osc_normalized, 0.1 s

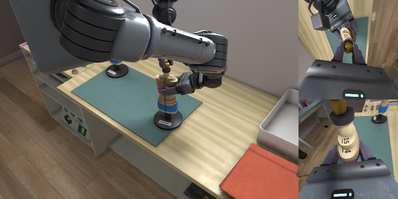R 343 129 215, -67 61 -42, 67 74 0, 62. L 345 134 334, 0 0 -100, -99 -13 0, 29. Base. Camera -22 -716 948, 24 72 -65, 93 -37 -7

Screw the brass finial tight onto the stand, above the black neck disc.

[0.000, 0.000, 0.000, 0.000, 0.000, 0.000, -0.12, 0.000, 0.000, 0.000, 0.000, 0.000, -0.306, 0.99, 0.000, 0.000, 0.000]
